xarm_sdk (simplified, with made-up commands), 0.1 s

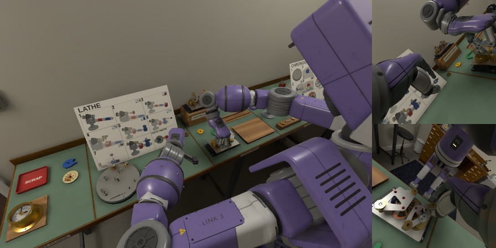R 444 74 77, 0 0 -100, -99 -12 0, 17, tips 15 31 125, 24 63 126, 7 62 126, -10 40 66. L 495 264 121, 41 -18 -89, -76 47 -44, 11, tips 15 -28 124, 16 -66 125, 7 -44 74, -10 -40 66. Base. Camera 1 477 713, 67 -33 -67, -44 -90 0
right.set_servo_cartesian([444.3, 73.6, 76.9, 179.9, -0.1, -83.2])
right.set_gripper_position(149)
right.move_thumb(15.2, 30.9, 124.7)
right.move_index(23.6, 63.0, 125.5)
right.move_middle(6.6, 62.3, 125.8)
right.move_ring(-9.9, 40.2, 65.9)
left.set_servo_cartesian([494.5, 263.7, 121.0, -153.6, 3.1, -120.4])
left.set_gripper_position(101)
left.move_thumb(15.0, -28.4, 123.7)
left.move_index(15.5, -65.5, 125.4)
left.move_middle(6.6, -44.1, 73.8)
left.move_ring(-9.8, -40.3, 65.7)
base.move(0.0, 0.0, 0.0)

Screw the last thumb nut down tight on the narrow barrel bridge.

right.set_servo_cartesian([444.3, 73.6, 76.9, 179.9, -0.2, -83.2])
right.set_gripper_position(0)
right.move_thumb(15.3, 36.9, 124.7)
right.move_index(23.6, 58.0, 125.5)
right.move_middle(6.6, 56.3, 125.8)
left.move_thumb(15.0, -28.5, 123.7)
left.move_index(15.5, -65.7, 125.4)
left.move_middle(6.6, -44.0, 73.9)
left.move_ring(-9.8, -40.3, 65.8)
base.move(-0.1, 0.1, 0.0)
